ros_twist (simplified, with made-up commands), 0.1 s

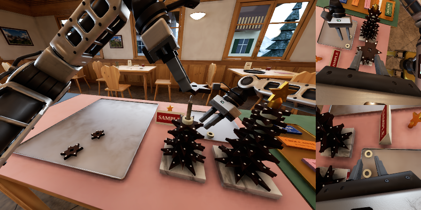R 528 -99 861, -16 62 -77, 97 25 -1, 35. L 382 8 1066, -1 -55 -84, -100 2 0, 37. Base. Camera 130 19 1132, 87 19 -45, 21 -98 0

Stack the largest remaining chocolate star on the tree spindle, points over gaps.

right_twist: {linear: {x: -0.009, y: 0.049, z: -0.042}, angular: {x: 0.00, y: 0.00, z: 0.18}}
right_gripper: {position: 0.032}
left_twist: {linear: {x: -0.005, y: 0.017, z: -0.050}, angular: {x: 0.00, y: 0.00, z: 0.08}}
left_gripper: {position: 0.027}
cmd_vel: {linear: {x: 0.000, y: 0.000}, angular: {z: 0.00}}
